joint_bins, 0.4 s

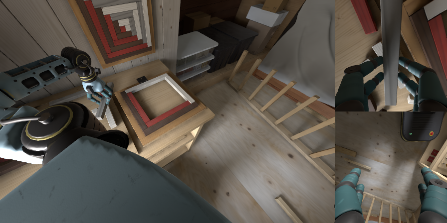R joints 118 98 -99 135 101 -106 -51, 310 -351 209, 0 0 -100, 0 100 0, 112, tips 19 -66 131, 19 66 131, -19 66 131, -19 -66 131. L joints 90 128 -97 119 -93 84 -58, 220 540 95, 0 -1 -100, 64 -76 0, 24, tips 18 20 130, 19 -21 130, -19 -20 131, -19 20 131. Torso joints 603. Base. Head 38 55. Camera 108 44 552, 45 35 -82, 61 -79 0

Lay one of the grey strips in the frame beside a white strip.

128 128 128 128 128 128 128 255 128 128 128 128 128 128 128 128 128 128 128 128 128 119 128 127 128 128 142 22 128 128 128 128 128 128 128 128 128 128 128 128 128 128 128 128 128 128
